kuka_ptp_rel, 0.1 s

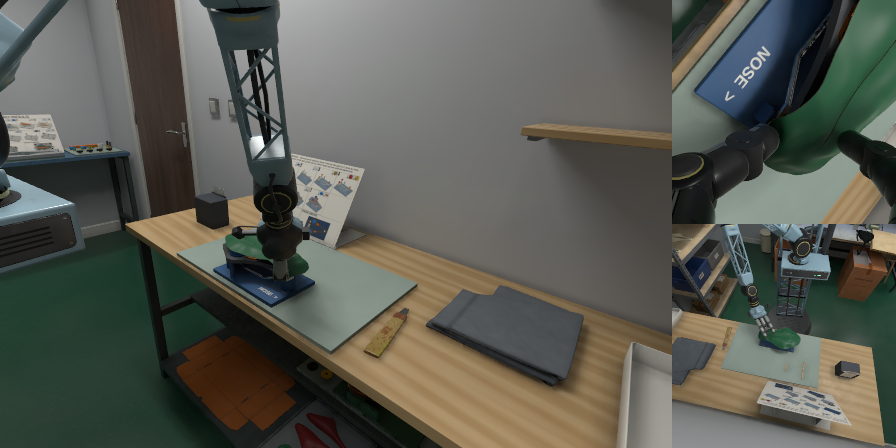R joints 74 51 40 130 0 2 -81, 545 -213 104, 41 29 -86, 71 49 50, 47, tips 0 -16 176, 30 125 157, 0 55 178, -30 124 157. Torso joints 583. Base. Camera -36 -726 514, 79 50 -36, 55 -84 4

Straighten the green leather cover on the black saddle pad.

PTP_REL {A1 0.59, A2 0.21, A3 -0.08, A4 0.14, A5 -0.38, A6 0.00, A7 -0.28}
GRIP(46.1)
